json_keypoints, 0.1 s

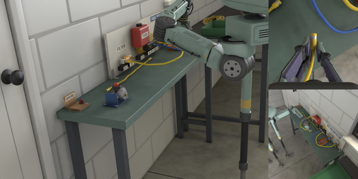R 250 -640 899, 10 -33 -94, -96 -28 -1, 12. Base. Camera 865 1191 1361, -17 -92 -35, -97 22 -9
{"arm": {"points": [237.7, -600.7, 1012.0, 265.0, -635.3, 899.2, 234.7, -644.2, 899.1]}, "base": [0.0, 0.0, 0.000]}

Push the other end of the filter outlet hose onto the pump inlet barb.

{"arm": {"points": [239.6, -636.5, 1006.9, 274.2, -669.5, 896.4, 256.9, -679.7, 895.9]}, "base": [-0.2, -0.1, 0.000]}
